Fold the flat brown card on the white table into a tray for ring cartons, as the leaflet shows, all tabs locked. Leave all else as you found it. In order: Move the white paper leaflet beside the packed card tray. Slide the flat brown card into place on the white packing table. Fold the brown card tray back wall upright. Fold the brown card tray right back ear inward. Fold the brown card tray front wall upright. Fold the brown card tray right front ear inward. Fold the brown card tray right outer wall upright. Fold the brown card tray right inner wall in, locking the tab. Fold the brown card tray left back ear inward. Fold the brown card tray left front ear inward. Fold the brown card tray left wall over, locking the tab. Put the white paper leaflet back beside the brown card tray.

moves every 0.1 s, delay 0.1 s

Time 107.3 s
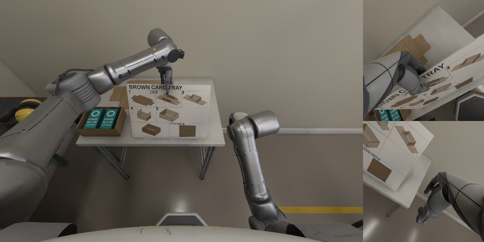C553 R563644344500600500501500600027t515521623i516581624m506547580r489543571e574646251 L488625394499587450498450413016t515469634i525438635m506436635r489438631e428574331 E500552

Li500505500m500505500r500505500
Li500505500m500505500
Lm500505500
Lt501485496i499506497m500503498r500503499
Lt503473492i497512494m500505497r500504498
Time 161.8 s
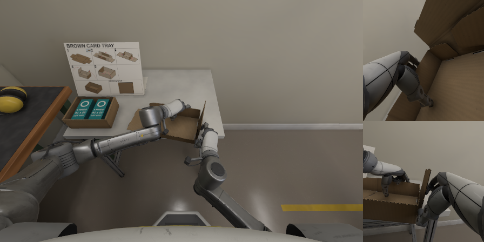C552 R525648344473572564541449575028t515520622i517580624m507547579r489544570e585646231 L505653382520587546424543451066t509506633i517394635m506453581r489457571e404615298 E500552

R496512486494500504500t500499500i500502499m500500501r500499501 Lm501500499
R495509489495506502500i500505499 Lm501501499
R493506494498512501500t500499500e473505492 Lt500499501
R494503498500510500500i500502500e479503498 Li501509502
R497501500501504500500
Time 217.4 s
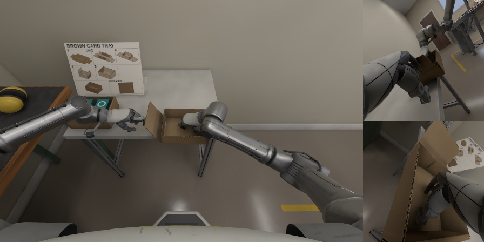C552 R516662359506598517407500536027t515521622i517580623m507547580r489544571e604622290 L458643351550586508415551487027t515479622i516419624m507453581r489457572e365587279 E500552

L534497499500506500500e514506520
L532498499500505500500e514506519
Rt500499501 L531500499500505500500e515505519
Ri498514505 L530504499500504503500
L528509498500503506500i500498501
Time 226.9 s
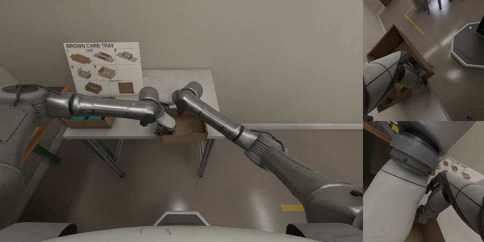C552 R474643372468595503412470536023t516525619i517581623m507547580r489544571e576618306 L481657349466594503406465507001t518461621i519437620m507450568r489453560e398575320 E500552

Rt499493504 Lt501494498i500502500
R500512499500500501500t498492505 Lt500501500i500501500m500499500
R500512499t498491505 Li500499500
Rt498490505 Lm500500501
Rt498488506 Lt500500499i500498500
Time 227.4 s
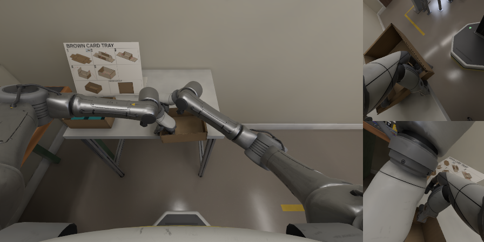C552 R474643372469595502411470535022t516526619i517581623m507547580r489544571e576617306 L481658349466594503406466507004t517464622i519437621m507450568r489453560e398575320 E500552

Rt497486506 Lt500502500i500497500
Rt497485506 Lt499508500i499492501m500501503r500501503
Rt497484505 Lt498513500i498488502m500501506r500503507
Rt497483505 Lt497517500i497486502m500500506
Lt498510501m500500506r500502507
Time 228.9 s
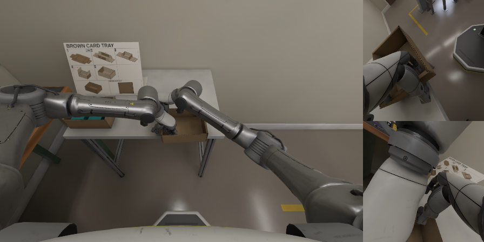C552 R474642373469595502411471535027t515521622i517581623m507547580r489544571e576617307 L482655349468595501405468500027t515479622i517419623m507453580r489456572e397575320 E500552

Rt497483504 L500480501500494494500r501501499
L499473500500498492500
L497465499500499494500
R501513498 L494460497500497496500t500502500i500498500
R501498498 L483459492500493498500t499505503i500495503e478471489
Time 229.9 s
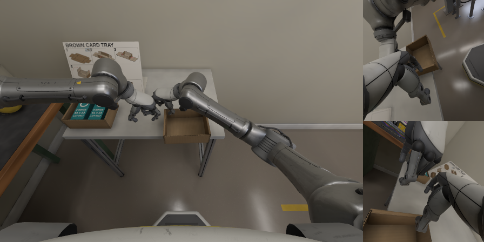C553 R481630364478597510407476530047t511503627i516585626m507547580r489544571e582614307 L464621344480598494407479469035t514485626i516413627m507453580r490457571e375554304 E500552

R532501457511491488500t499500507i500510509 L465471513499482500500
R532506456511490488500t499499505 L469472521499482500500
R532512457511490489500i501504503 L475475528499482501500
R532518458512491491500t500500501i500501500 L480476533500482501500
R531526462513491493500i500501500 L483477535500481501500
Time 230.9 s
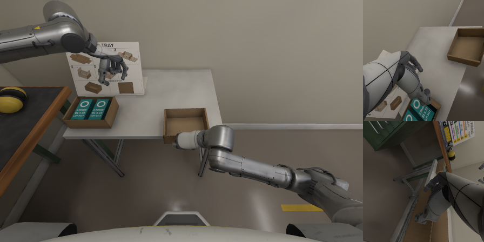C553 R509652332496588548400496499050t511506634i516597635m507547580r489544571e613624277 L437593375489598481449478417036t513485626i517413627m507453580r490457571e369539298 E500552

L483477537501481501500
L483477536501482501500
L484478536501482501500
L484477536501482501500
L484477536501481501500
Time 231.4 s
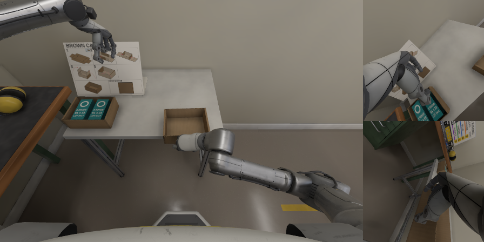C553 R509653332497587549400496499050t511506634i516597635m507547580r489544571e613625274 L428581395497597477480477405036t513485626i517413627m507453580r490457571e377535306 E500552

L485479533501482501500
L491487520501489501500
L497495506
hold
hold
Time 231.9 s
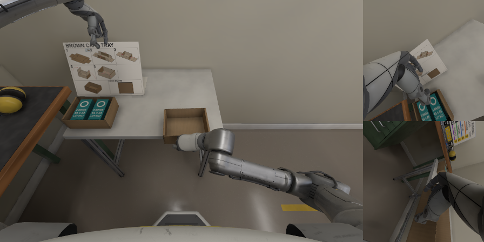C553 R509653331497587548400496499050t511506634i516597635m507547580r489544571e613625274 L423574407502597477500477403036t513485626i517413627m507453580r490457571e385532312 E500552

hold
R501500499
L502500499
L502499498
hold
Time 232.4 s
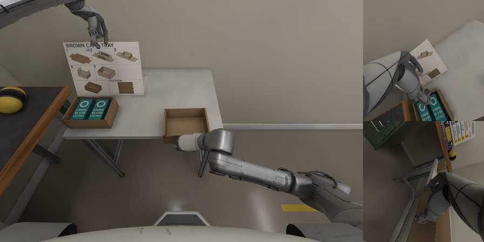C553 R509653331497587548400496499050t511506634i516597635m507547580r489544571e613625274 L423574407501598478500478402036t513485626i517413627m507453580r490457571e385532312 E500552

hold
hold
R504504506501501500500
R507508513502502500500
R505507516
R502503518
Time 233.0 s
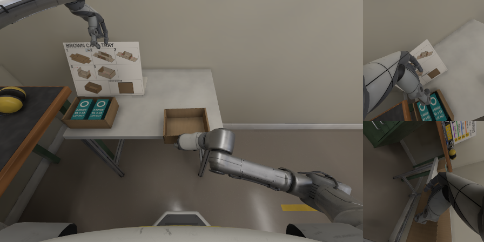C553 R511655334497587550400496501050t511506634i516597635m507547580r489544571e614625273 L423574407501598478500478402036t513485626i517413627m507453580r490457571e385532313 E500552

R500500522
R500499526
R500499533
R500499540500501500500
R499498546
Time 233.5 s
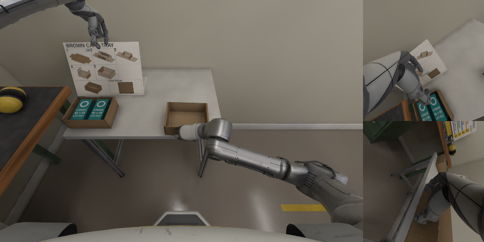C553 R511656348498587550400497501050t511506634i516597635m507547580r489544571e612621282 L423574407501598478500478402036t513485626i517413627m507453580r490457571e385532313 E500552

R499498550e486486530
R500498551e485485529
R500498551501501501500e484482530
R500498551e483480531
R500498550e480480531
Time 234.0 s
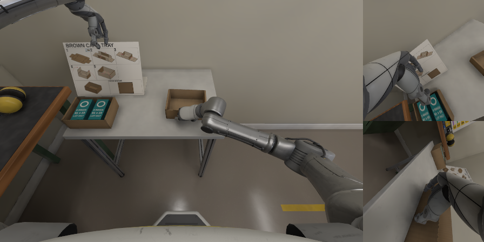C553 R511656375498587550400496502050t511506634i516597635m507547580r489544571e605612298 L423574406501598478500478402036t513485626i517413627m507453580r490457571e385532312 E500552

R500498549
R500498547
R501498544
R500499539
R500499531
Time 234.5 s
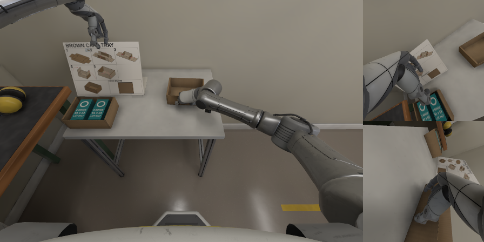C553 R510656402498587550400496503050t511506634i516597635m507547580r489544571e594601313 L423574406501598478500478402036t513485626i517413627m507453580r490457571e384532312 E500552

R500498525
R501498517
R501498509
R501496496
R501490483500500500500
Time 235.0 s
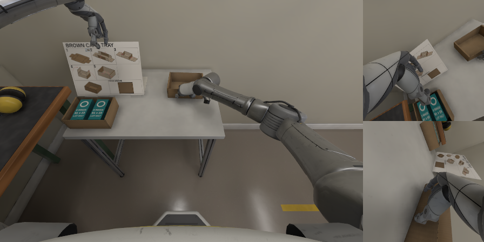C553 R511656415498587550400496503050t511506634i516597635m507547580r489544571e585595320 L423574406501598478500478402036t513485626i517413627m507453580r490457571e385532312 E500552

R507480471495501499500
R514470464491503498500
R521467461489504498500
R526471460489505499500
R531475461490505500500
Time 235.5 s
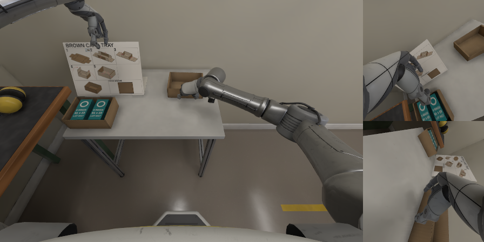C553 R515644400501591541400499507050t511506634i516597635m507547580r489544571e600593316 L423574406501598478500478402036t513485626i517413627m507453580r490457571e384532312 E500552

R534477462491506501500
R536479463492506501500
R537480464492506501500
R538480464491507501500
R538481464492507501500
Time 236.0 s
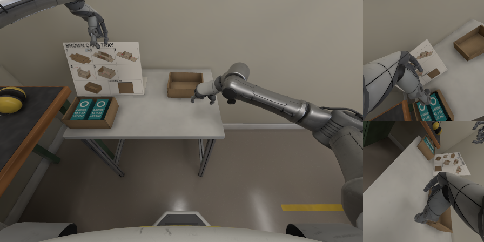C553 R533632379504596528402499518050t511506634i516597635m507547580r489544571e621588305 L423574406501597478500478402036t513485626i517413627m507453580r490457571e384532312 E500552

R539482464492507501500
R540483465492507501500
R542484466493507501500
R544485467494506502500
R546488469494506502500
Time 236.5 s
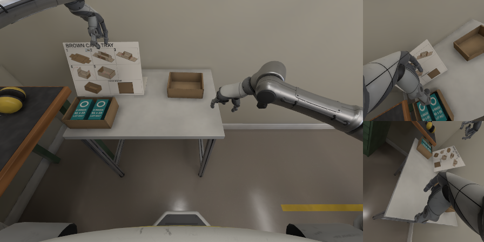C553 R554623360504599515405499531050t511506634i516597635m507547580r489544571e641577287 L423574406501597478500478402036t513485626i517413627m507453580r490457571e384532312 E500552

R547490471495507501500
R547491472495507501500
R548491472495507502500
R549491472495507502500e516453458
R548491472496507501500e510449460
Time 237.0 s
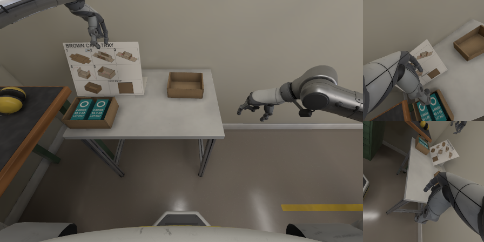C553 R579618344502600507410499543050t511506634i516597635m507547580r489544571e655559263 L423574406501597478500478402036t513485626i517413627m507453580r490457571e384532312 E500552

R548491472496507501500e504447463
R544491474496506501500
R527494484497504501500
R510497494
hold
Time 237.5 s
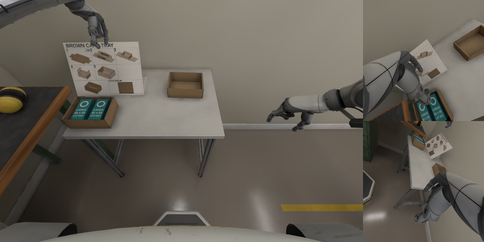C553 R601613332500600501415499553050t511506634i516597635m507547580r489544571e657532245 L423574407501598478500478402036t513485626i517413627m507453580r490457571e384532313 E500552

R500499500
hold
hold
R499499497
R499499497
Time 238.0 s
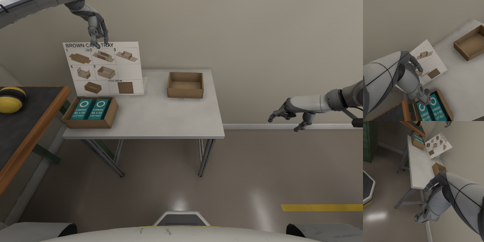C553 R601613332500600500415500553050t511506634i516597635m507547580r489544571e657532245 L423574407501598478500478402036t513485626i517413627m507453580r490457571e384532313 E500552

hold
hold
hold
Lt500502502i500497503m500500503r499500501
Lt498508506i502489507m499499519r499501512
Lt496517508i504485508m498479543r498492538
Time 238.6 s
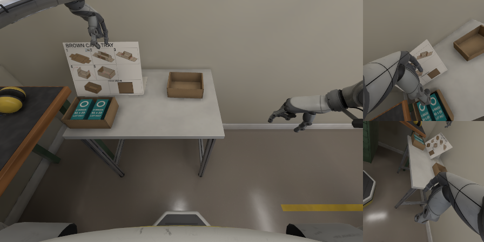C553 R601613331500600500415500553050t511506634i516597635m507547580r489544571e657531245 L423574407501598478500478402038t513486627i516411629m507453582r489457572e384532313 E500552

Lt496521505i505483505m500444549r498456557
Li506486501m501444534r498438547
Li505492499m501461512r499444522
Lt499504499m501481500r502472503
Li501499500m500490500r502486498
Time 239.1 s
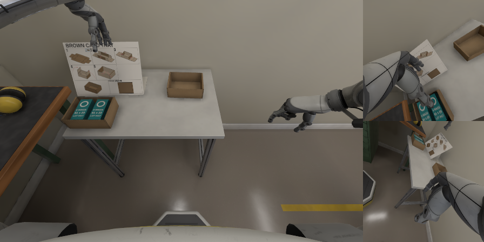C553 R601613331500600500415500553050t511506634i516597635m507547580r489544571e657531245 L423574407501598478500478402100t509508633i524389635m506396636r487397633e384532313 E500552

Lr502492499
hold
Lm500499500 B502501500
Lr500499500 B508505500
B518511500
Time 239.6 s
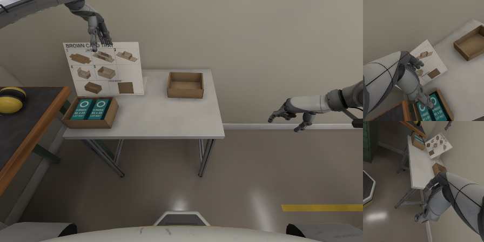C553 R601613331500600501415500553050t511506634i516597635m507547580r489544571e657531245 L423574407501598478500478402104t509510633i525388635m506388635r489387632e384532313 E500552

B527516500
B536521500
B543525499
B547528499
B549530500
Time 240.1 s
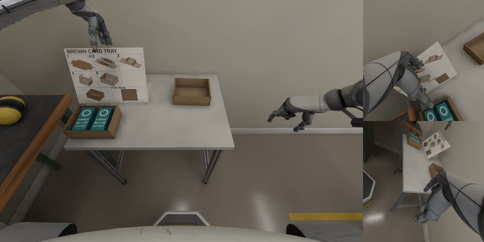C553 R601613332500600500415500553050t511506634i516597635m507547580r489544571e658532243 L423574407501597478500478403104t509511633i525388635m506387635r489387632e386532310 E500552

B550530500
B549529499
B545526500
B539523500
B532519500
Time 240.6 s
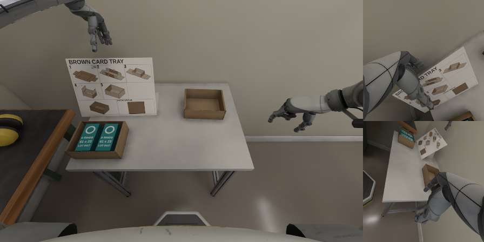C553 R601613331500600500415500553050t511506634i516597635m507547580r489544571e659531242 L423574406501597478500478403104t509511633i525388635m506387635r489387632e386532310 E500552

B524514500
B514508500
hold
hold
hold
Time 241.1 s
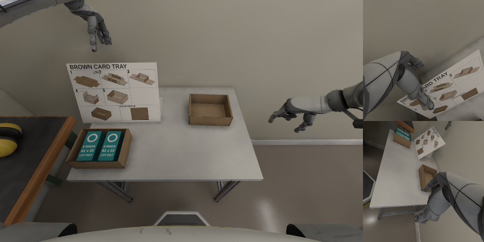C553 R601613330500600500415500553050t511506634i516597635m507547580r489544571e657530244 L423574406501597478500478403104t509511633i525388635m506387635r489387632e384532311 E500552

hold
hold
hold
hold
R500498497
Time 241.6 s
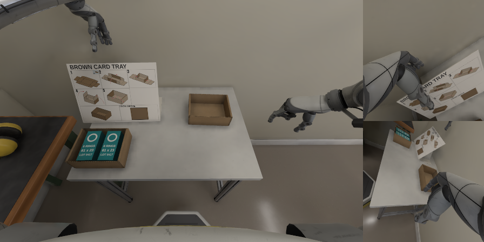C553 R601613331500600500415500553050t511506634i516597635m507547580r489544571e657531245 L423574407501597478500478403104t509511633i525388635m506387635r489387632e384532312 E500552

hold
hold
L498515503496500500500t501494501i500503501m500503500r500503500
L497531507492499501500t501491501i500507500m500506500r500506500
L498538509489499501500t502488501i500510500m500509500r500509500
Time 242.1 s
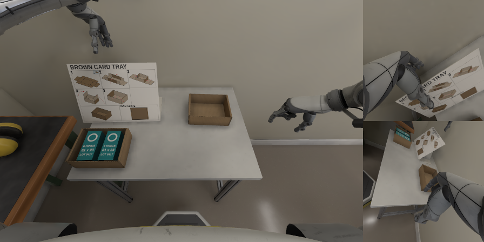C553 R601613331500600501415500553050t511506634i516597635m507547580r489544571e657531245 L423578408501596474500474404102t509507633i525389635m506389635r489388632e385533314 E500552

L499536509489500500500t502489500i500510499m500511500r500510500
L499533506489500500500t502489500i500509500m500511500r500511500
L499529502490500501500t502489500i500510500m500511500r500511500
L500523499492500500500t502489500i500511500m500511500r500511500
L499520497493500500500t502489500i500511500m500511500r500511500
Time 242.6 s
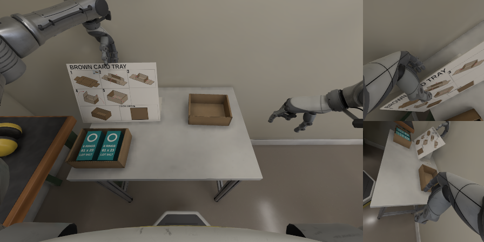C553 R601613331500600500415500553050t511506634i516597635m507547580r489544571e657531245 L422597410501589454501454411068t512490634i525406635m506405635r489405632e398542324 E500552

L499515495t502490500i500511500m500511500r500511500
L500512494t501491500i500511500m500511500r500511500
L499506495t501492500i500511500m500511500r500511500
Lt501492500i500511500m500511500r500511500
Lt501493500i500505500m500505500r500506500
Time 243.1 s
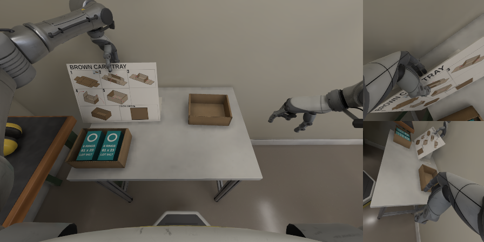C553 R601613331500600500415500553050t511506634i516597635m507547580r489544571e657531245 L422603409501587450501450413036t514476634i525424635m506423635r489422632e401546325 E500552

Lt500498500i500505500m500505500r499506500
Lt500498500i500505500m500505500r499506500
Lt500497500r500506500
Li500505500m500505500r500506500
Lt501496500i500505500m500505500r500506500
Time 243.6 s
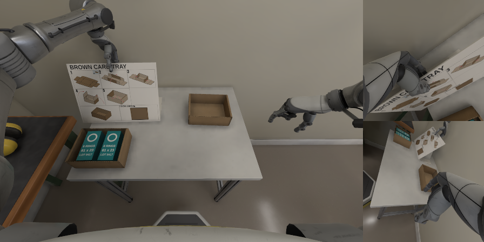C553 R601613331500600500415500553050t511506634i516597635m507547580r489544571e657531245 L422603409501587450501450413022t515470634i525432635m506431635r489432632e401546325 E500552

L499499498t501496500i500505500m500505500r500506500
Lt501496500i500506500m500505500r500506500
Lt501496500i500506500m500505500r500506500
Lt501496500i500506500m500505500r500506500
Lt501496501i500506500m500506500
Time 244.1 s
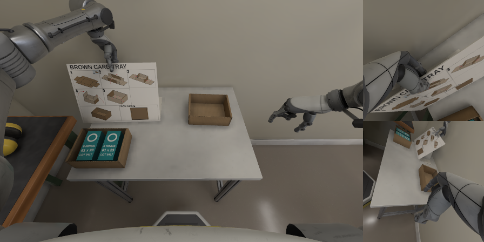C553 R601613331500600500415500553050t511506634i516597635m507547580r489544571e657531245 L422603409501587450501450413008t516464634i525440636m506439636r488441632e401546325 E500552

Lt500501500m500506500
Lt501493498i499504498m500501499r500503499
Lt502482493i498508495m500502497
Lt503471488i497513493m500504496
Lt503471487i497515492m500506496r500505498
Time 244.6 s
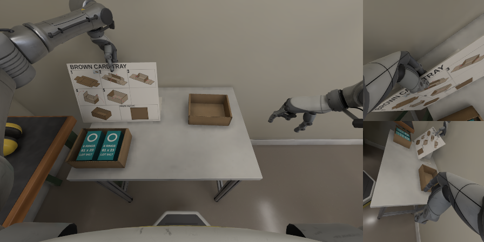C553 R601613331500600500415500553050t511506634i516597635m507547580r489544571e657531245 L422603409501587450501450413000t517460633i524446634m506444634r488445631e401546325 E500552

Lt503472488i497517492m500506497
Lt502473488m499507497r501506497
Lt502473488r501506497
Lt502473488
Lt502472487m500506497
Lt502472487
Lt502473488
Lt502473488
Lt502473488
Lt502473488
Lt501473488
Lt501473488
L498499498t501473488
L497499498t501473488
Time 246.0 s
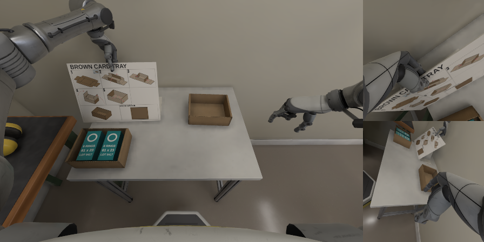C553 R601613331500600500415500553050t511506634i516597635m507547580r489544571e657531245 L422603409501587450501450413000t517459633i523446635m506445634r489446631e401546325 E500552

Lt501473488
Lt501473488
Lt501473488
L499499498t501473488
L499497498t500473488
L499492498t500473488e505493503
L499484498t500473488
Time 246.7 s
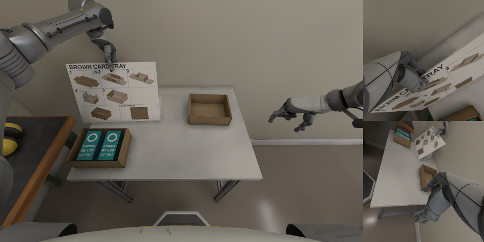C553 R601613331500600500415500553050t511506634i516597635m507547580r489544571e657531245 L422603408501587450501450413000t517459633i523446635m506445634r489446631e400546325 E500552

L499473498t500473488
L500465498t500473488
L500458498t500473488
L500456496t500473487r500503499
L502456495t500472487r500502499
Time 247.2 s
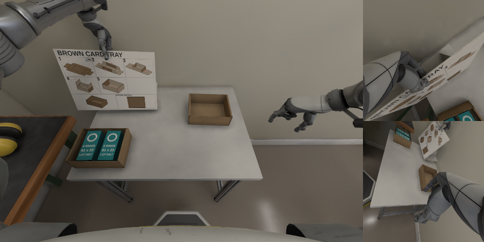C553 R601613331500600500415500553050t511506634i516597635m507547580r489544571e657531244 L422586408501587451501451413000t517460633i523445635m506446633r489448630e401537324 E500552

L504458494t500472487
L507464493t499473488r500503498
L507473492t499473488
L504485495t499473488e507491502
Lt499473487r500502499e507495503
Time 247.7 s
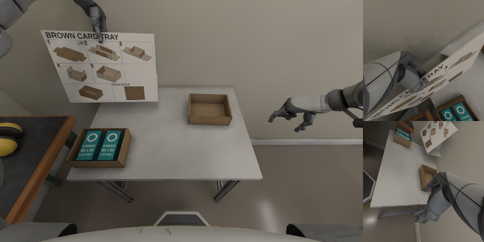C553 R601613331500600500415500553050t511506634i516597635m507547580r489544571e657531245 L425568406501587451501451413000t517459633i523445635m506446633r489448630e402528324 E500552

Lt499473487
Lt499473488
Lt499473488
Lt499473488
L499498497t498473488
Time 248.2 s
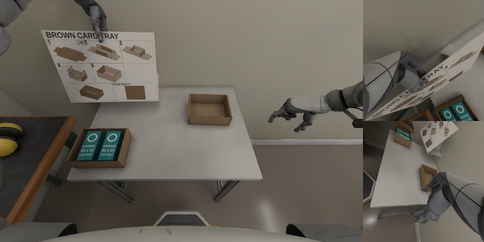C553 R601613331500600500415500553050t511506634i516597635m507547580r489544571e657531245 L425568406501587450501450413000t517459633i523445635m506446633r489448630e403527324 E500552

Lt498473488
Lt498473488
L499499498t498473488
Lt498473488
Lt498473488
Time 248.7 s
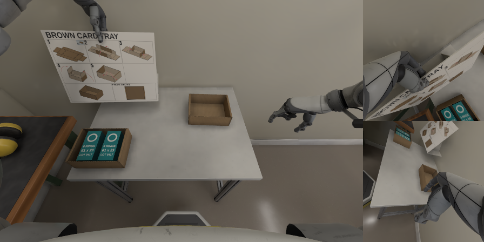C553 R601613331500600500415500553050t511506634i516597635m507547580r489544571e657531245 L425568405501587450501450413000t517459633i523445635m506446633r489448630e402527324 E500552

L503498495t498473488
L507499492499501500500t498473488r500502499
L513499487t497473488
L519499482t497473488
L525498478500501499500t497473488
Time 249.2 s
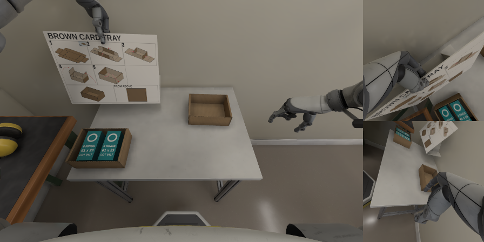C553 R601613331500600500415500553050t511506634i516597635m507547580r489544571e657531244 L429568401500586450500450414000t517459633i523445635m506446633r489448630e400527322 E500552

L529498474t497473488
L532499472500501499500t497473488
L534499471499501498500t497473488i498516492e495497495
L535499471499502498500t497473488
L535499470t497473488i497514494
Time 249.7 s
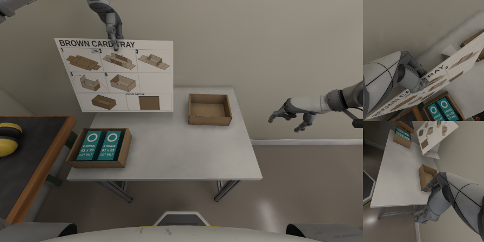C553 R601613331500600500415500553050t511506634i516597635m507547580r489544571e657531245 L446568388500587450498451413000t517460633i527446635m506446633r489447630e394527319 E500552

L535499470499501499500t497472487i495507497
L535499470499501498500t497472487
L535499470499502498500t497471487i497515493m500508496
L535499470t497472488i496517493
L535498470499501499500t497472488i495516494r500501500
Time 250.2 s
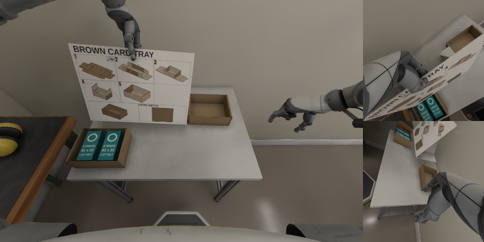C553 R601613331500600500415500553050t511506634i516597635m507547580r489544571e657531245 L465569372500587450494450413000t517460633i528445635m506446633r489448630e394526318 E500552

L535498470499501498500t497471487i494510496m499506497e512494506
L535499470499502498500t498470487i494507497r500505498
L535500470t498470486m499507496r500507497
L534499471500501499500t498471487i495512494m500508496r500506497
L534499471500502499500t497472487i495517492r500503499
